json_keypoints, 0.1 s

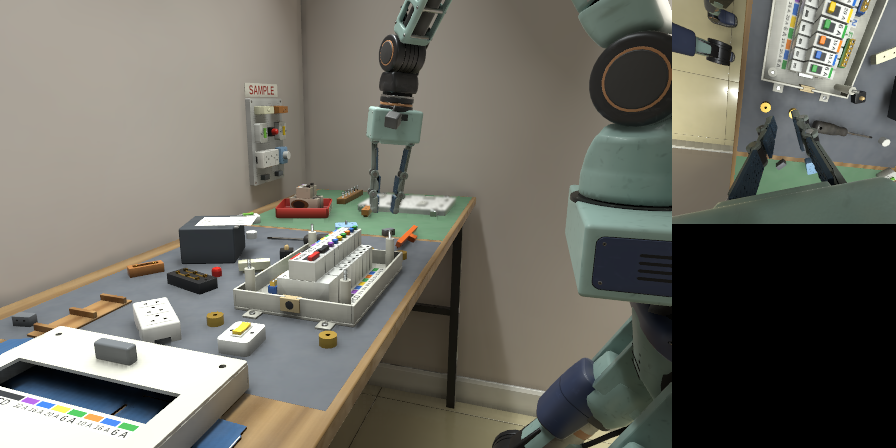R 423 -232 900, 11 0 -99, 88 46 10, 29. Base. Camera 157 722 1093, 35 -91 -23, -93 -36 -2
{"arm": {"points": [410.2, -232.2, 1018.8, 401.6, -243.4, 897.2, 444.6, -221.0, 901.9]}, "base": [0.0, 0.0, 0.000]}

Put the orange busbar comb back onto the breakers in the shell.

{"arm": {"points": [381.5, -280.1, 1000.0, 387.9, -299.1, 879.0, 420.8, -261.4, 885.3]}, "base": [0.0, -0.1, 0.000]}
